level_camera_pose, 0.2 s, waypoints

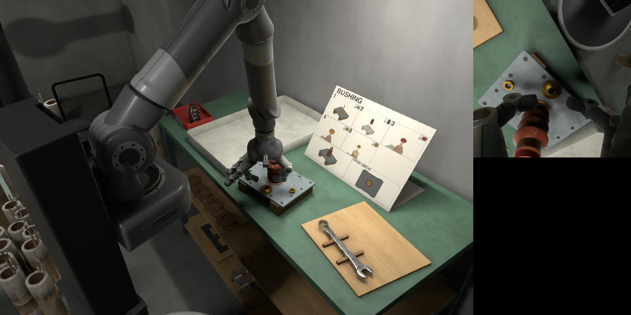R 49 788 971, 0 100 0, -100 0 9, 45, tips 0 -35 158, 30 124 157, 0 33 160, -30 124 158. Base. Camera 885, -4 58 82, 100 6 0
R512697493500600500400500509045t500500500i500500500m500500500r500500500 B500500500

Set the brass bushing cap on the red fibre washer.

R512703493500600500400500510045t500499501r500502499
